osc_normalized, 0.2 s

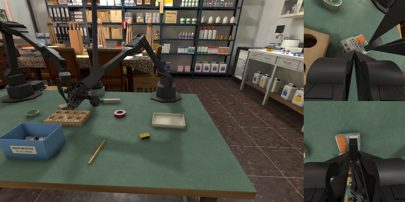R 218 -103 53, 23 10 -97, -57 82 -5, 13. L 255 -78 35, -30 -68 -66, -92 3 39, 0. Camera 1029 337 389, -92 4 -40, 4 100 1

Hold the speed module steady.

[0.010, -0.001, -0.017, 0.023, 0.017, 0.004, 0.91, 0.000, 0.000, 0.000, 0.000, 0.000, 0.000, 1.00]
